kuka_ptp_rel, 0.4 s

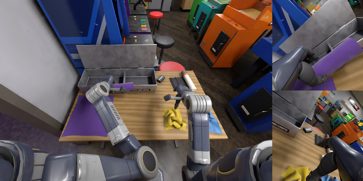R joints 52 6 -51 125 -2 -82 9, 452 -235 143, 17 -3 -98, 97 -16 18, 96, tips 15 -12 123, 21 101 126, 4 107 125, -13 107 121, -28 102 103. L joints 106 -50 -90 112 -21 -58 -37, 530 148 154, 31 1 -95, -95 -3 -31, 42, tips 17 -10 125, 21 -68 126, 4 -67 126, -12 -65 122, -27 -60 109. Torso joints 604. Base. Head 0 52. Camera 108 -1 659, 61 0 -79, 0 -100 0

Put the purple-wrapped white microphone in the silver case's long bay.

L: GRIP(27.4)
